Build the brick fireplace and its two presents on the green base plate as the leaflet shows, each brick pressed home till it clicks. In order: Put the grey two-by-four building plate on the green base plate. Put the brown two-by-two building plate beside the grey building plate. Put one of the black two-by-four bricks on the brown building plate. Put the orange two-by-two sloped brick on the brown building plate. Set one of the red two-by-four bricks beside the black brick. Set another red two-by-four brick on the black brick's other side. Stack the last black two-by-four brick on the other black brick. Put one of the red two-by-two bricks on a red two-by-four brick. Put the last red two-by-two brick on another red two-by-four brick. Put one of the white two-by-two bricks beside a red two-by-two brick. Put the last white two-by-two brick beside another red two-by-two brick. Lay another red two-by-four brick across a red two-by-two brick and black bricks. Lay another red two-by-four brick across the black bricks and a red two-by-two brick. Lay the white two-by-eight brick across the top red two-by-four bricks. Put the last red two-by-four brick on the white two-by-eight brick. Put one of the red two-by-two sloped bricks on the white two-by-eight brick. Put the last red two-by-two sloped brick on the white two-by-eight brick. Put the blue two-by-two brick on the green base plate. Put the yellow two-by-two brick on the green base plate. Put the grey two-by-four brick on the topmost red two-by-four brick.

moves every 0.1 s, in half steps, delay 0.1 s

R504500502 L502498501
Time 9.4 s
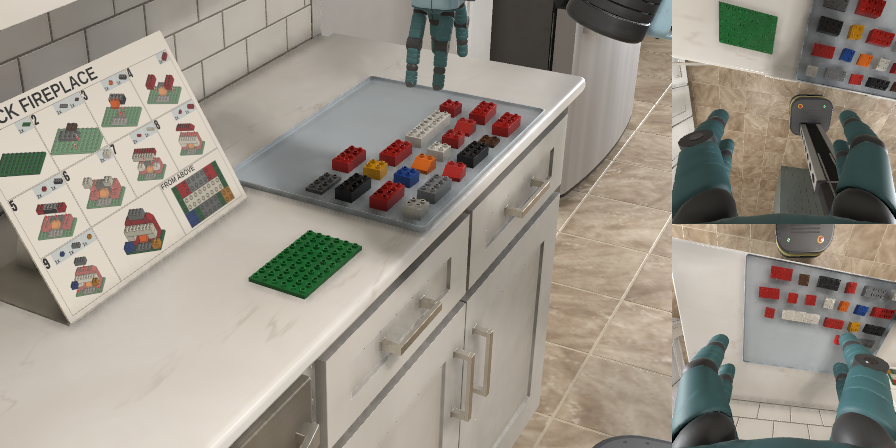C529 R546631713500600500466500406112t519434631i519566631m481566631r481434631e618588736 L530632599500600500534500594112t519566631i519434631m481434631r481566631e575589537

L502496501
Re498496499 L504490500e498490504
R503500499e497490501 L504480500e499480502
R503500499e498484504 L504470500e497470501
Re498478505 L504462502e497462503
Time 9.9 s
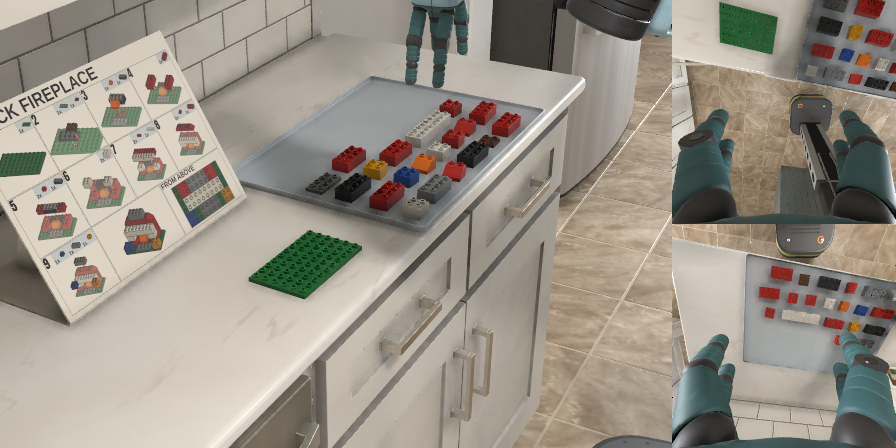C529 R546631713500600500466500406112t519434631i519566631m481566631r481434631e618588737 L530630599500600500534500594112t519566631i519434631m481434631r481566631e575588537

Re499476506 L504456502e497456503
Re499472506 L502454501e498452504
Re498474505 L502452501e498452504
Re498474504 L503456499e498456504
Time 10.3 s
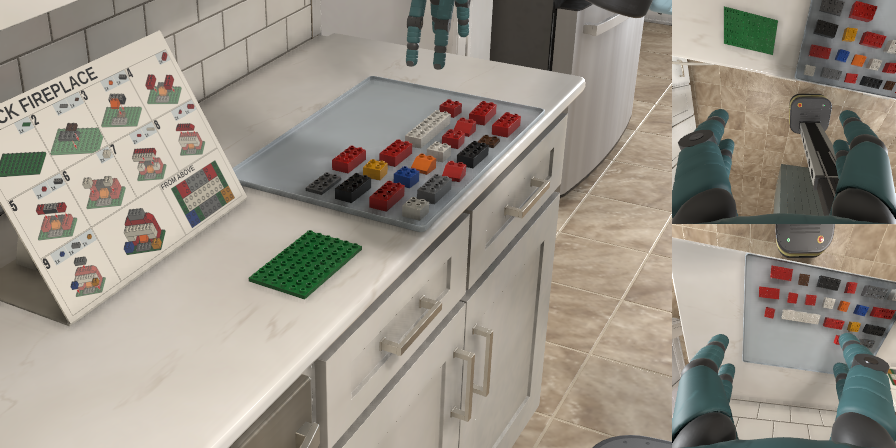C529 R546631713500600500466500406112t519434631i519566631m481566631r481434631e618583738 L530624599500600500534500594112t519566631i519434631m481434631r481566631e575581537

R504498500e498478504 L504462500e497462503
R504498502e499482502 L504470500e497470503
L504478502e497480503
L502488501
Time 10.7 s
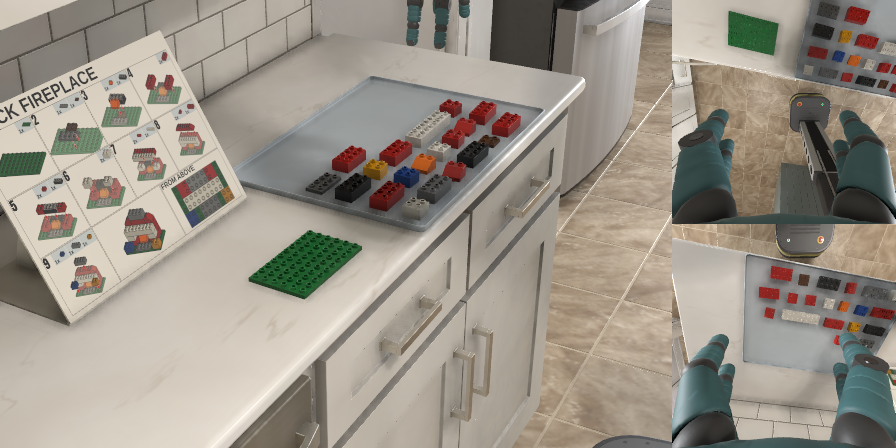C529 R546631713500600500466500406112t519434631i519566631m481566631r481434631e618579739 L530617599500600500534500594112t519566631i519434631m481434631r481566631e575574537

hold
hold
hold
hold
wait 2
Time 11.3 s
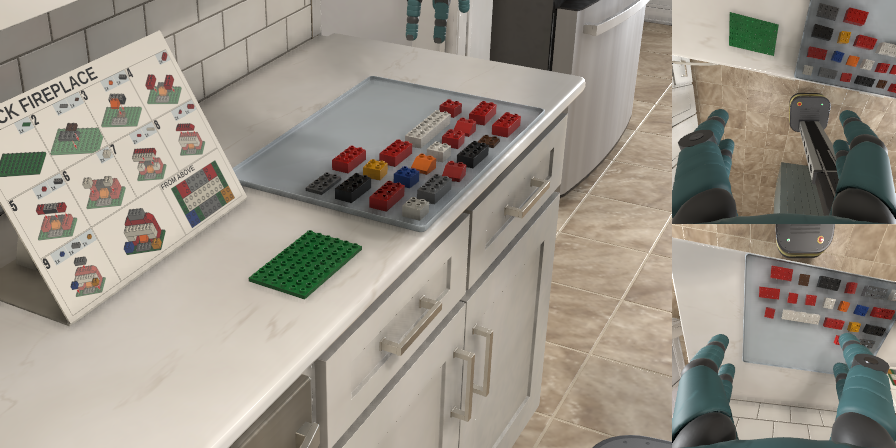C529 R546631713500600500466500406112t519434631i519566631m481566631r481434631e618578739 L530616599500600500534500594112t519566631i519434631m481434631r481566631e575573537

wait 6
R510506507500494500500t500509500i500491500m500491500r500509500
R519516517500488500500t500512500i500488500m500488500r500512500
R534534532500474500500t500511500i500489500m500489500r500511500
R548554550500462500500t500511499i500490499m500490499r500510499
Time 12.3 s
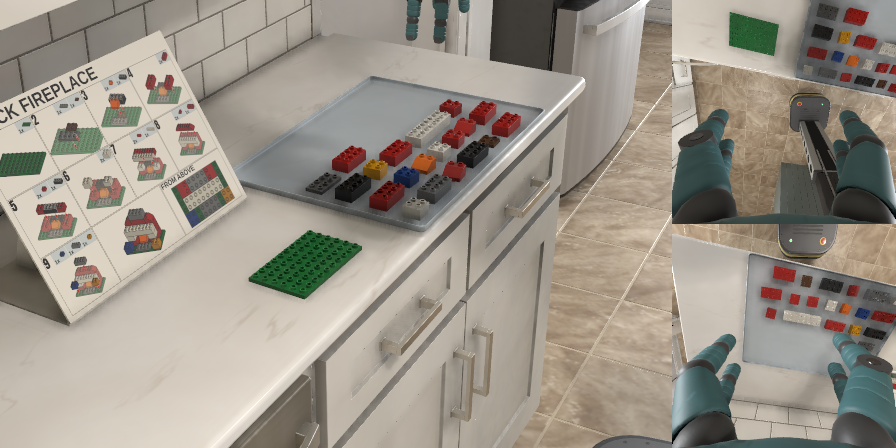C529 R547633714500600500470500405097t519444631i519557632m481557632r481443632e619579740 L530616599500600500534500594112t519566631i519434631m481434631r481566631e575573537

R563574570500446500500t500511499i500489499m500489499r500511499
R575588583500436500500t500511495i500489497m500489497r500511497
R584598592500428500500t500514486i500488489m500488489r500512489
R586600593500426500500t500516483i500483483m500483483r500517483
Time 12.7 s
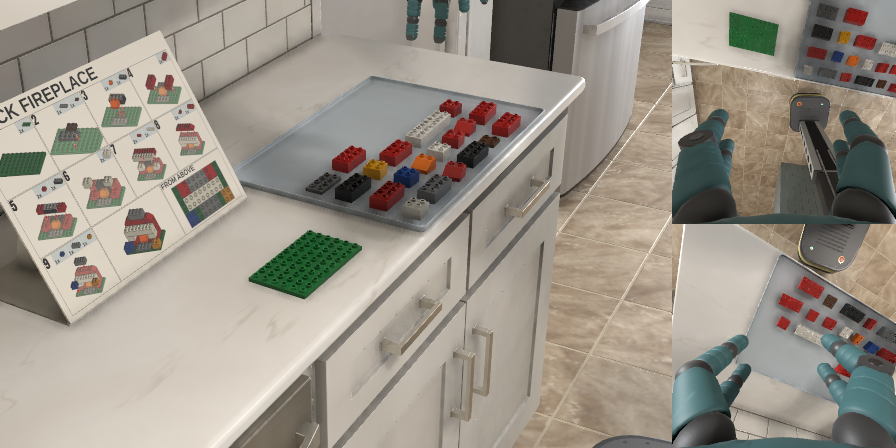C529 R558645726500600500502500400071t519457628i519545630m481545630r481455630e629584749 L530616599500600500534500594112t519566631i519434631m481434631r481566631e575573537

R587600591500426500500t500513486i500485484m500485484r500515484
R584598587500428500500t500509490i500488487m500488487r500512487
R578590581501434498500t500508495i500492492m500492492r500508492
R569580572501442498500t500499500i500500499m500500499r500500499
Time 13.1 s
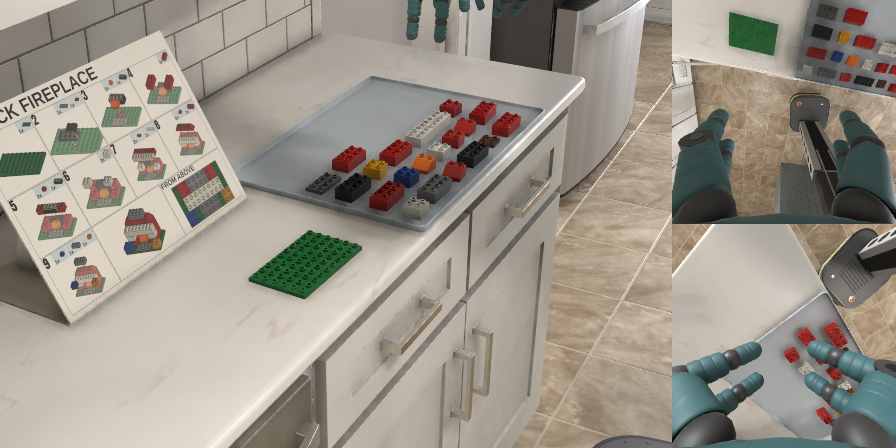C529 R572663742499600499544500410038t519474611i519528613m481528613r481472613e644591756 L530615599500600500534500594112t519566631i519434631m481434631r481566631e574573537

R557566558502452501500t500504498i500492497m500492497r500508497
R545552546502462501500t500502498i500498498m500498498r500502498
R534536532502472501500t500502498
R522522520500482500500t500502499i500497498m500497498r500503498
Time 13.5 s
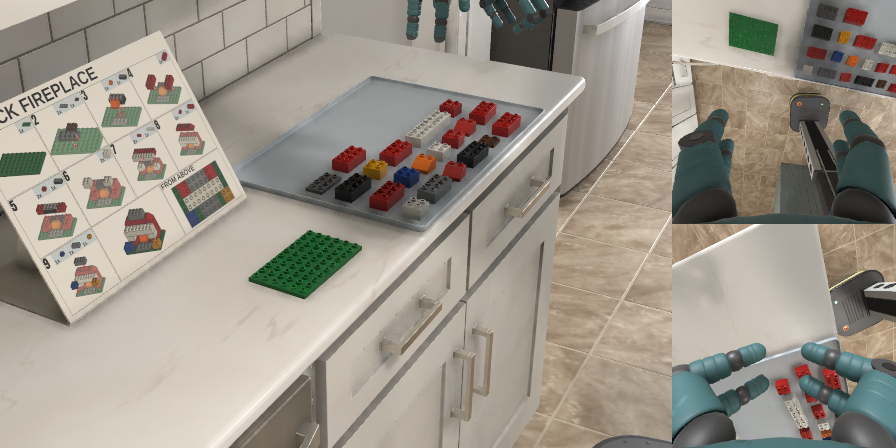C529 R581674752500600500567500426029t519477609i519523610m481523610r481477610e654595758 L530615599500600500534500594112t519566631i519434631m481434631r481566631e574573537

R512510512t500501500i500499500m500499500r500501500
R505504504500496500500
hold
hold
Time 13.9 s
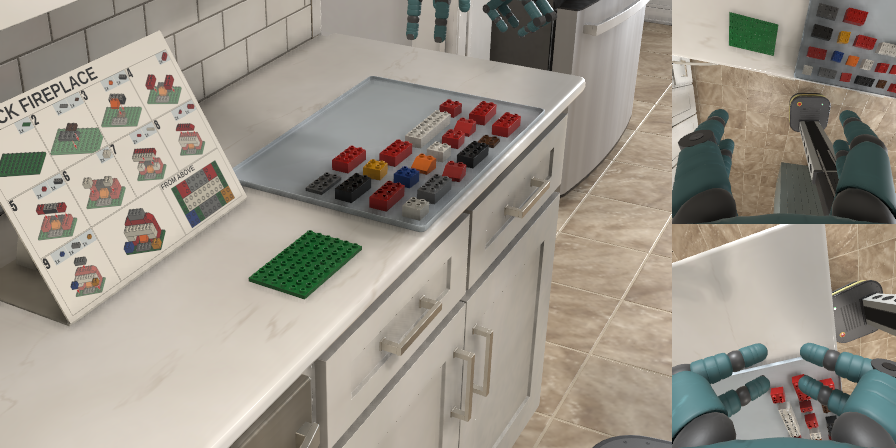C529 R583676754500600499571500430027t519478609i519522609m481522609r481478609e656596759 L530616599500600500534500594112t519566631i519434631m481434631r481566631e574573537

hold
hold
R503498497
R503496497
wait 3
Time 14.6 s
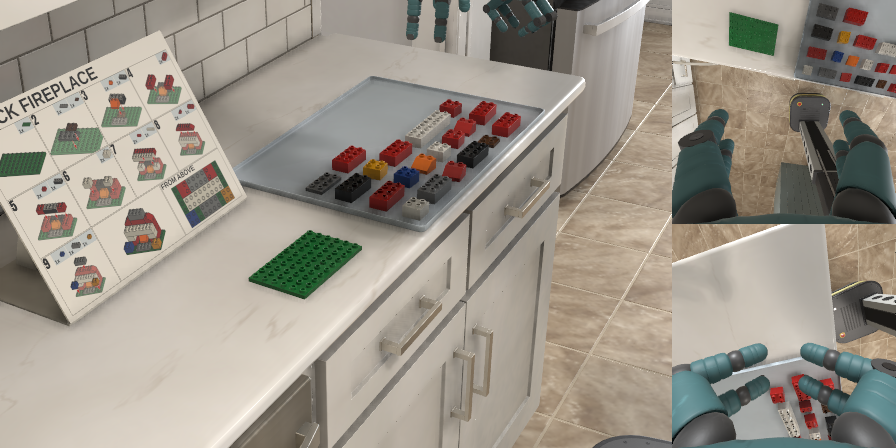C529 R583676754500600500571500430027t519478609i519522609m481522609r481478609e656596759 L530615599500600500534500594112t519566631i519434631m481434631r481566631e574573537

hold
B502505502
B505512505
B509522508
B513531512
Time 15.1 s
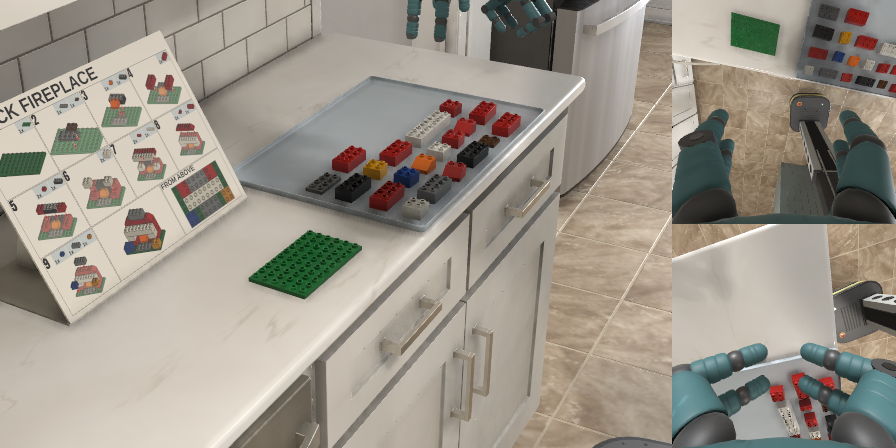C529 R581676752499600499572500430027t519478609i519522609m481522609r481478609e653596757 L530615598500600500533500594112t519566631i519434631m481434631r481566631e573573535

B517539516
B519546519
R502498496 B521552520
B523557522
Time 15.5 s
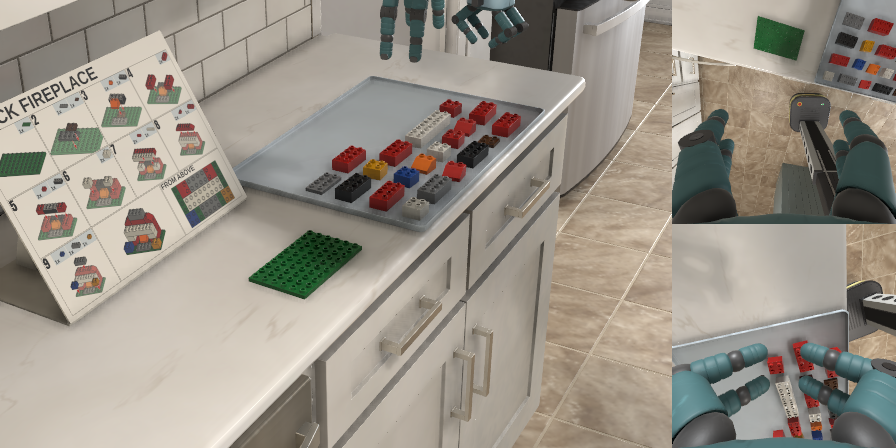C529 R564676735500600499575500434027t519478609i519522609m481522609r481478609e636596744 L519616578500600500529500596112t519566631i519434631m481434631r481566631e566573519

B525561524
B526564526
B527565526
B526565526
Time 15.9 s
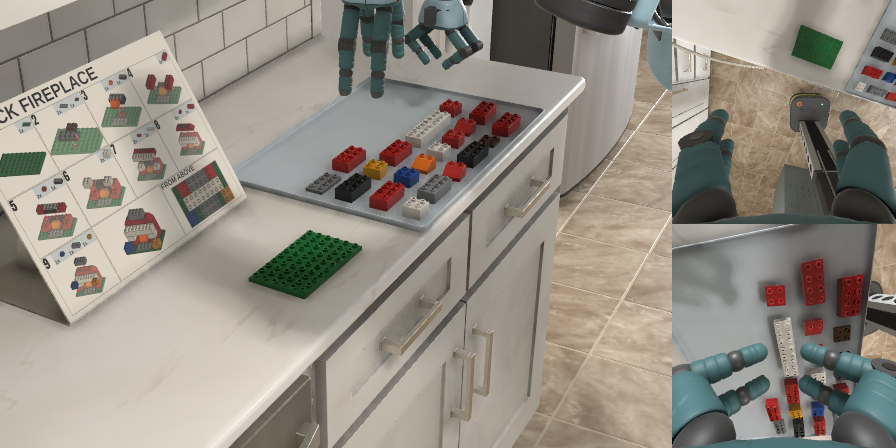C529 R539676708500600499579500439027t519478609i519522609m481522609r481478609e610596721 L505615548500600500522500598112t519566631i519434631m481434631r481566631e556573491

B526564525
B525561524
B523556522
B521551520
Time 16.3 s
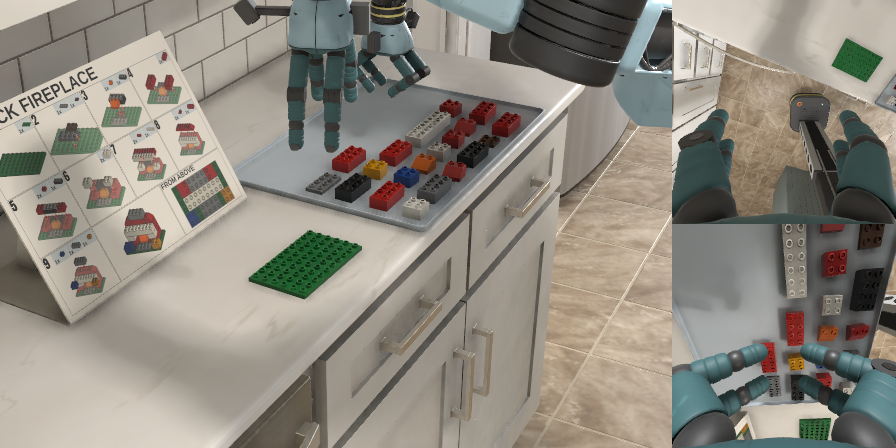C529 R514676675500600500584500445027t519478609i519522609m481522609r481478609e584596695 L492616513500600500515500599112t519566631i519434631m481434631r481566631e547573462

B518545518
B515538515
B512529512
B509521508
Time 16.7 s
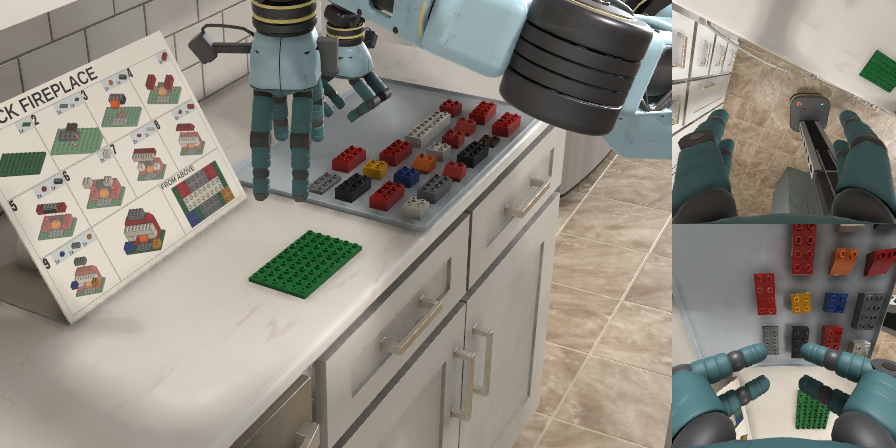C529 R496676649500600500587500450027t519478609i519522609m481522609r481478609e565596672 L484616486501600500509500600112t519566631i519434631m481434631r481566631e542573437

B505512505
hold
hold
hold
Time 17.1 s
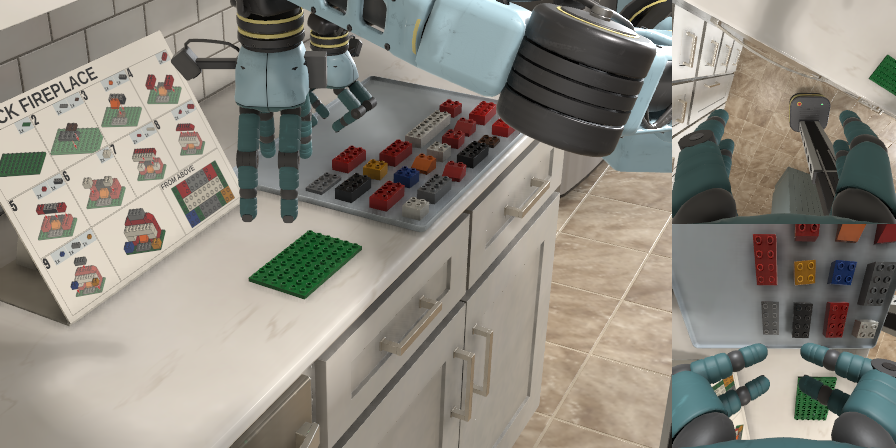C529 R493676644500600500587500451027t519478609i519522609m481522609r481478609e562596668 L482616480501600500508500600112t519566631i519434631m481434631r481566631e541573433

hold
hold
hold
hold
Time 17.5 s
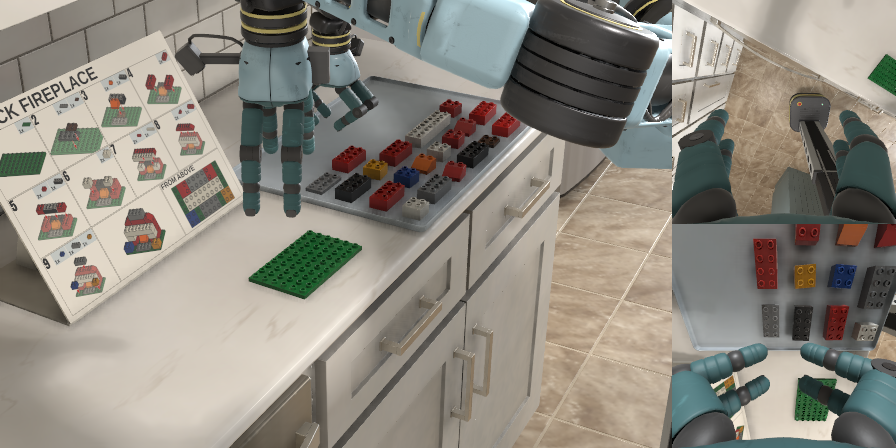C529 R493676645500600499587500451027t519478609i519522609m481522609r481478609e562596668 L483615482500600500508500600112t519566631i519434631m481434631r481566631e541573433

hold
hold
hold
hold
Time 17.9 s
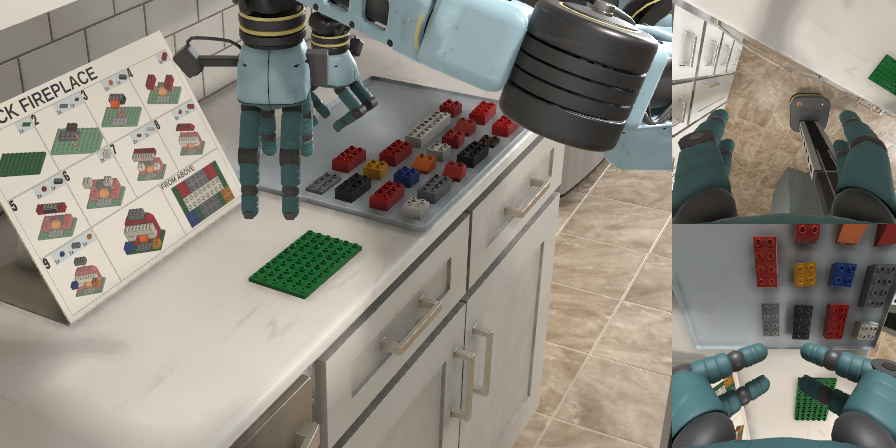C529 R493676644500600500587500451027t519478609i519522609m481522609r481478609e562596668 L483615481500600500508500600112t519566631i519434631m481434631r481566631e541573433

hold
R498494505
R492492512500502500500
R487510520
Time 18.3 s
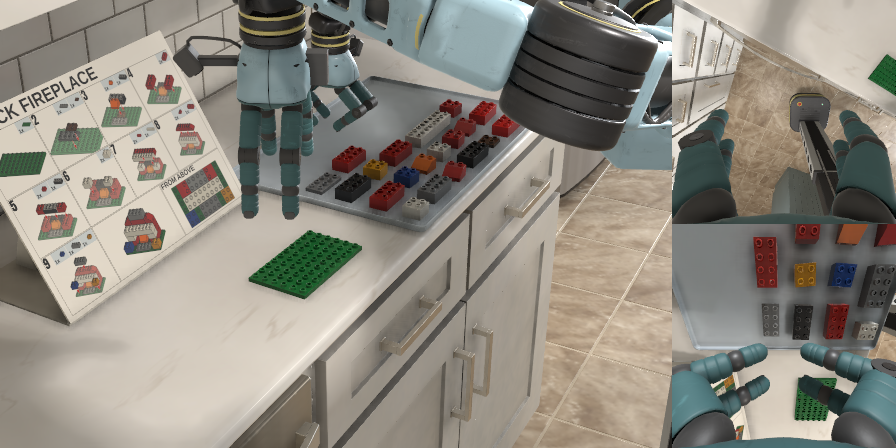C529 R493676645500600499587500451027t519478609i519522609m481522609r481478609e562596668 L483616481500600500508500600112t519566631i519434631m481434631r481566631e541573433

R482536525
R486556522502502501500
R492562514
R498552505
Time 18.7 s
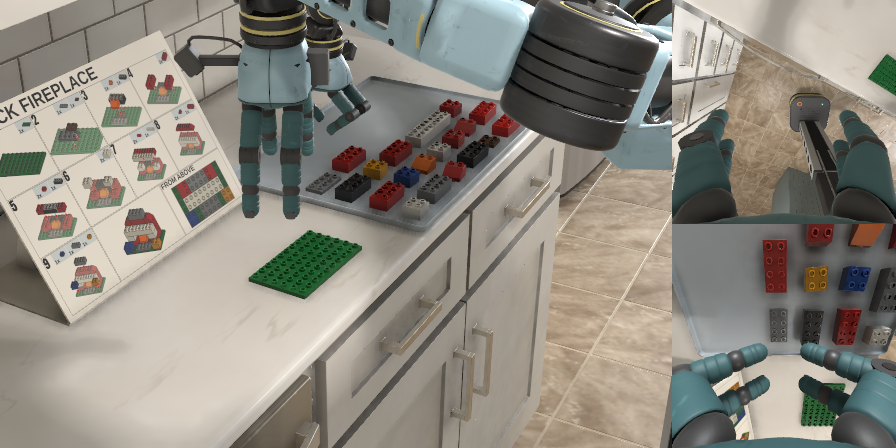C529 R490680648500600499587499450027t519478609i519522609m481522609r481478609e559598667 L483615481500600500508500600112t519566631i519434631m481434631r481566631e541573433

R502536501
R504518500
hold
hold
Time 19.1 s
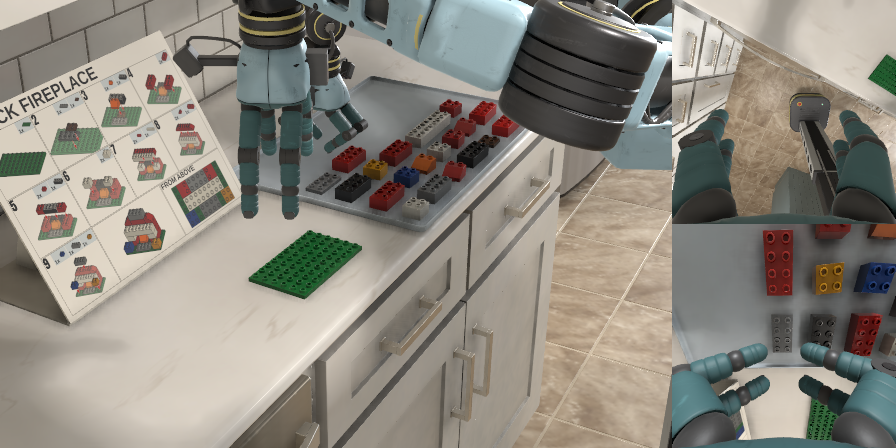C529 R489688649500600500586500450027t519478609i519522609m481522609r481478609e557600666 L483616481500600500508500600112t519566631i519434631m481434631r481566631e541573433

hold
R502512501
R501526503
R501538503
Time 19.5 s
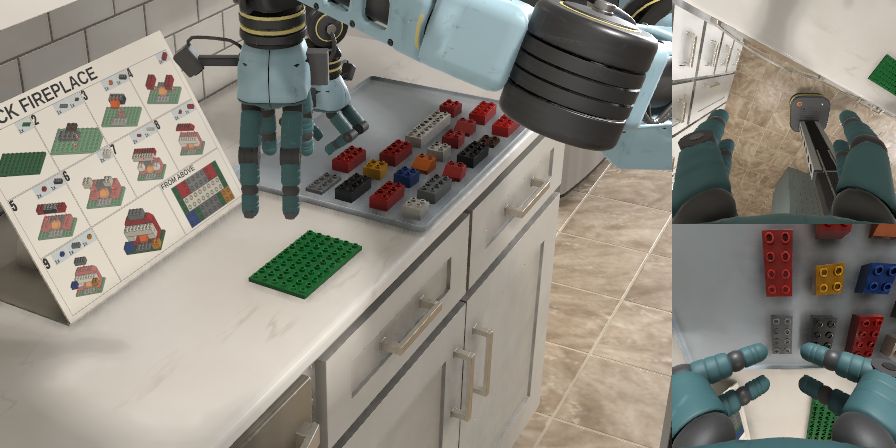C529 R490689649500600500586500450027t519478609i519522609m481522609r481478609e557600666 L483615481500600500508500600112t519566631i519434631m481434631r481566631e541573433

R501542503
R501536503
R501526503
R502516501500500500500
